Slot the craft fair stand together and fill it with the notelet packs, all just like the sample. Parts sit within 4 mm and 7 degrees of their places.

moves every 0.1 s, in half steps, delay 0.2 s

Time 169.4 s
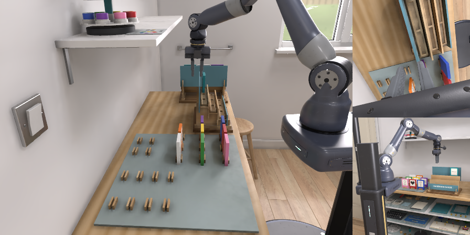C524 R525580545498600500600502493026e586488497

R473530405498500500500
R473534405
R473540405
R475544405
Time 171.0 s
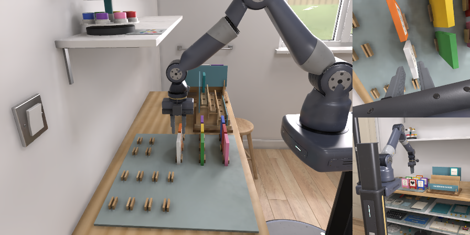C524 R504614471500600500600500492026e564496466

hold
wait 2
R502498502
R501498504
hold
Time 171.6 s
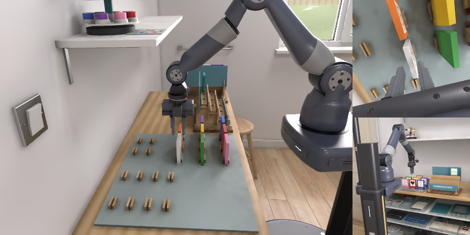C524 R504615470500600499600500492026e564496466

hold
hold
R504516501
R504532501
R502532500
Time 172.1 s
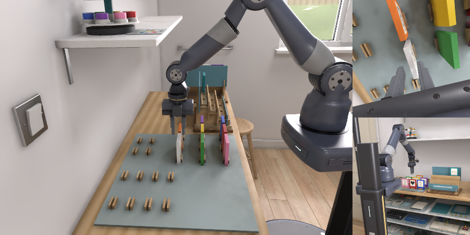C524 R504614471500600499600500492026e564496466

R502520500
hold
hold
R502498500500500500483
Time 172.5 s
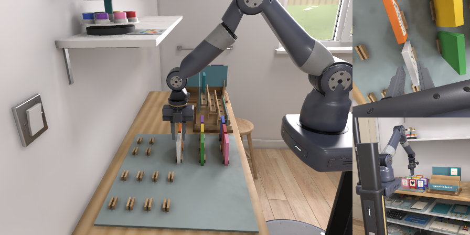C524 R504621471500600499600500492026e561499467

hold
hold
hold
hold
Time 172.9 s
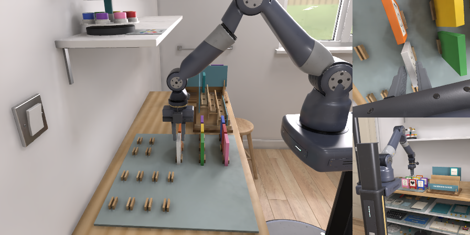C524 R504621471500600499600500492015e561499467

hold
R502478502
R502458502
R506446503
R514440504
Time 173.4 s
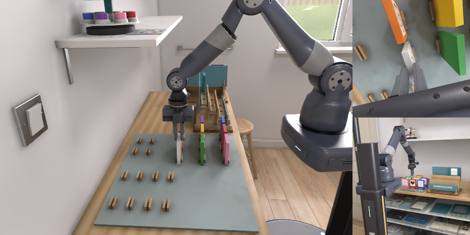C524 R504619471500600499600500492011e561499467

R528434515
R545432525
R559430540
R563430550
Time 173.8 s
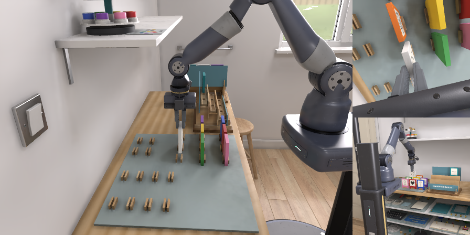C524 R507607472500600499600500493011e569491467

R561428562
R554430569
R545432574
R538430579
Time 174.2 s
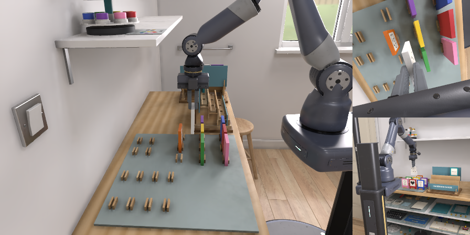C524 R519591483499600499600501492011e585480470

R532434582
R527436583
R521438584
R519442586
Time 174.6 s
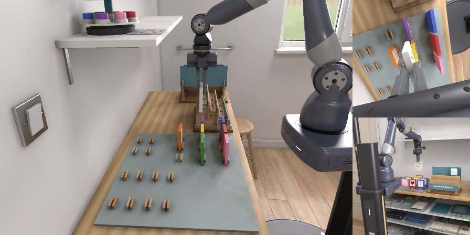C524 R528576500499600499600501493011e596475474

R517448586502498502500
R515452587
R513458585500500500500
R513468585
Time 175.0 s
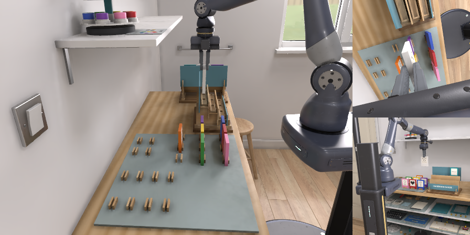C524 R531564519499600499600501493011e600475478

R513480587
R511490587
R509504584
R509518584502500500500
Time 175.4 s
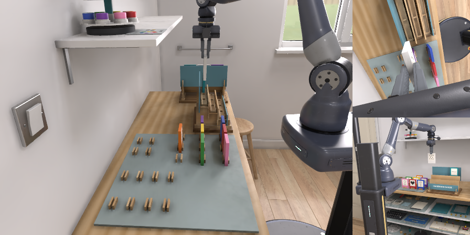C524 R534557538499600499600501493011e598478486

R509540584
R509558584
R507576572
R505584556
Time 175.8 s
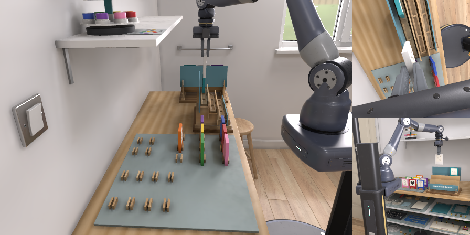C524 R535561557499600499600501493011e594484498

R505586535
R503576517
R503556505
R502534500
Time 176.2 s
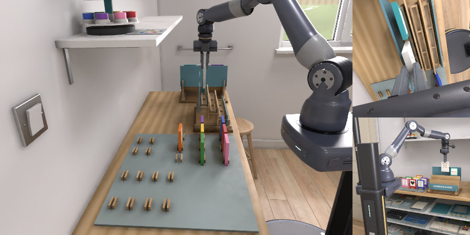C524 R536579570499600499600501493011e589494509

R500514498
hold
hold
hold
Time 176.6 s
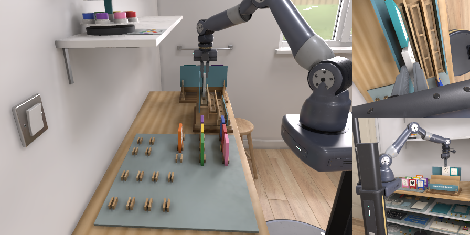C524 R536588571498600499600501493011e588496511

hold
hold
R501498496
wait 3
R502500498
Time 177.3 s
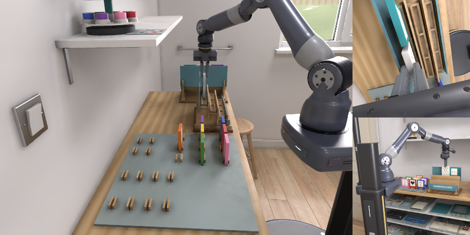C524 R536588570498600499600501493011e587496511

R503502496
R501504496
R500506498
R500506498
R502506498
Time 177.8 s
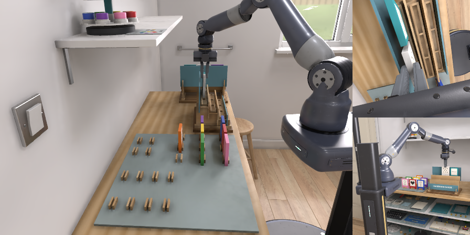C524 R536588570498600499600501493011e587496511

R502506498
R502506500500500502500
R502506500
R502506498
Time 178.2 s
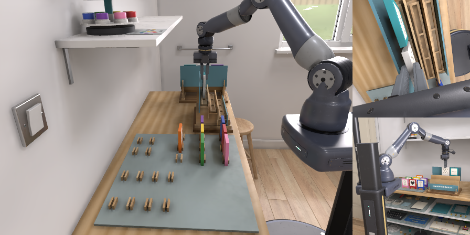C524 R536590570498600499600502493011e587497511

R500504498
R500502498
hold
hold
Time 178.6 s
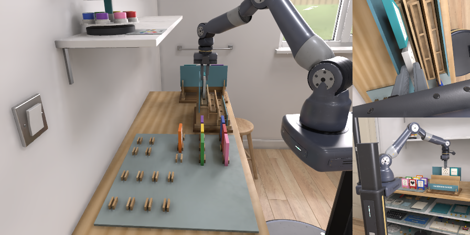C524 R536591570498600499600502493011e587497512

R500500498500500500507
hold
hold
hold
hold
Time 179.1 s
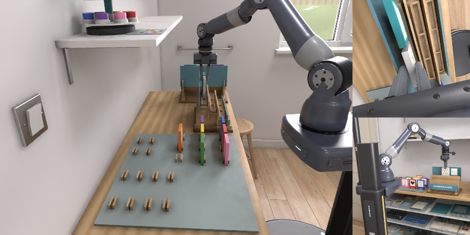C524 R536591570498600499600502493018e587497512

hold
R502480498
R502462498
R503458494
R504466486500500500508
R507474471
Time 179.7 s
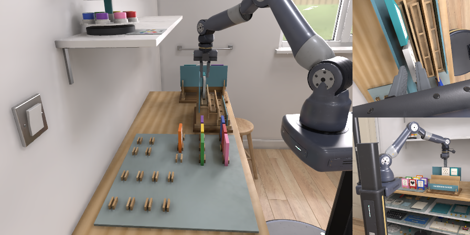C524 R536586570498600499600502493018e588496511

R511486453
R514498435
R514508421
R511520417
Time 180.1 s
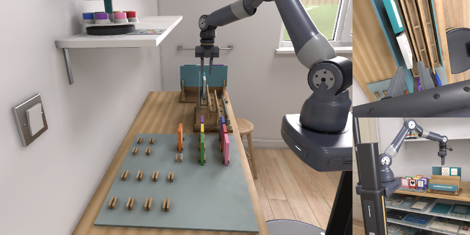C524 R538582562498600499600502493026e590491506

R507532416498500498500
R499544417
R491552418
R483560418500500500500
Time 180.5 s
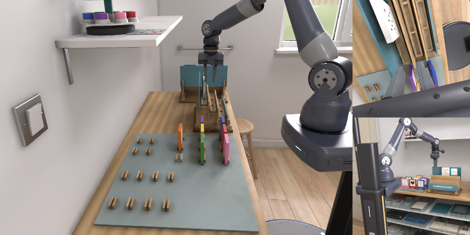C524 R540588544499600499600501493026e593484497

R476562421
R472562423
R467560426
R470556436
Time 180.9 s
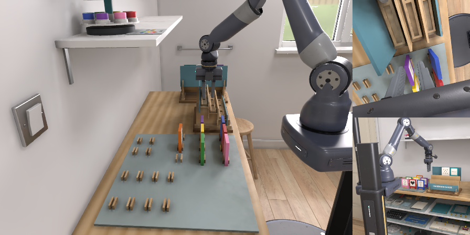C524 R536601527499600499600501493026e588484492

R474548449500500500500
R485534467
R492520485
R499508496
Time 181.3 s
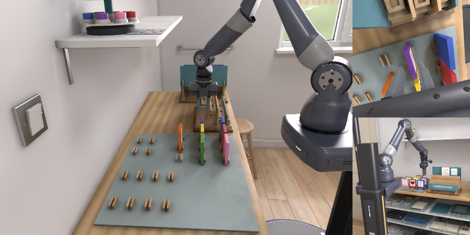C524 R530613514500600499600500493026e579489489

hold
hold
hold
hold
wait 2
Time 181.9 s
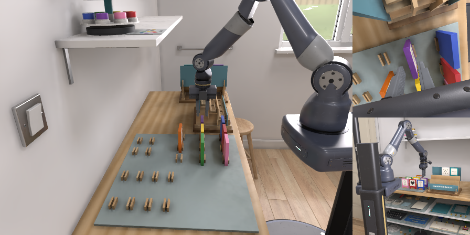C524 R529615513499600499600501493026e577490489

hold
R502516502500502498500
R502532502
R500530500
R500520498
hold
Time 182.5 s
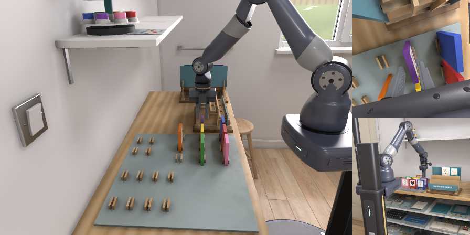C524 R529619513500600499600500492026e575492490

R502502500
R502500500500500500483
hold
hold
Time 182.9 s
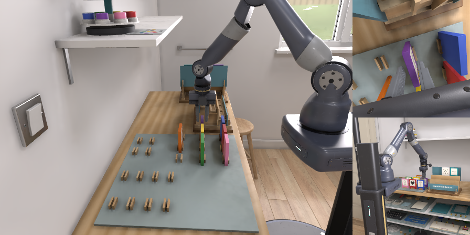C524 R529621513500600499600500492026e573494490

hold
hold
hold
R502480500
R502460500
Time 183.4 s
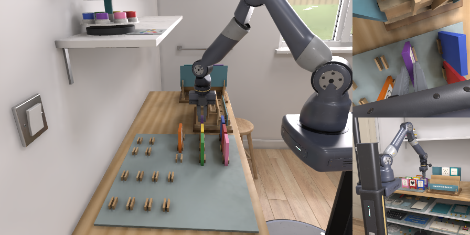C524 R529621513500600499600500492011e573494491

R502440500
R502426498
R502414498
R502406500
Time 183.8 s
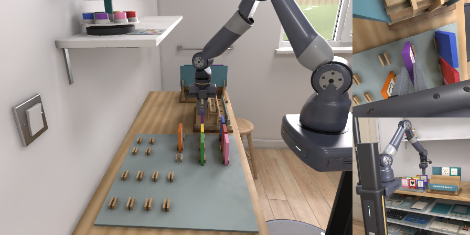C524 R529611513500600499600500492011e577490488

R506406503
R511410510
R524418526
R533430548
